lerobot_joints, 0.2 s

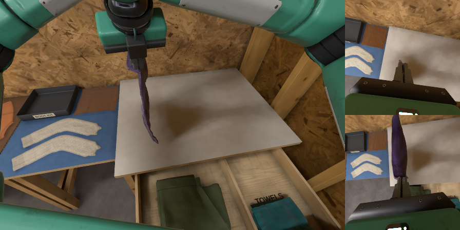R joints 109 3 -71 103 85 -99 78, 462 133 593, 43 18 -88, 39 -92 0, 3. L joints 105 34 -77 89 76 -103 68, 691 210 592, 43 14 -89, 31 -95 0, 4. Torso joints 697. Base. Head 7 47. Camera 135 11 778, 67 8 -74, 12 -99 0
{"right_j1.pos": 108.8, "right_j2.pos": 3.3, "right_j3.pos": -71.4, "right_j4.pos": 103.3, "right_j5.pos": 85.1, "right_j6.pos": -99.1, "right_j7.pos": 77.5, "right_grip.pos": 2, "left_j1.pos": 104.8, "left_j2.pos": 34.4, "left_j3.pos": -76.6, "left_j4.pos": 88.8, "left_j5.pos": 75.5, "left_j6.pos": -103.0, "left_j7.pos": 67.8, "left_grip.pos": 4, "t1.pos": 696.7, "forward.pos": 0.0, "left.pos": 0.0, "turn_left.pos": 0.0, "pan.pos": 6.9, "tilt.pos": 47.1}

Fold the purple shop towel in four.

{"right_j1.pos": 109.3, "right_j2.pos": 1.8, "right_j3.pos": -71.3, "right_j4.pos": 102.2, "right_j5.pos": 85.1, "right_j6.pos": -99.1, "right_j7.pos": 77.9, "right_grip.pos": 5, "left_j1.pos": 105.1, "left_j2.pos": 35.8, "left_j3.pos": -76.7, "left_j4.pos": 89.6, "left_j5.pos": 76.0, "left_j6.pos": -103.1, "left_j7.pos": 67.2, "left_grip.pos": 0, "t1.pos": 696.3, "forward.pos": 0.0, "left.pos": 0.0, "turn_left.pos": 0.0, "pan.pos": 6.9, "tilt.pos": 47.1}
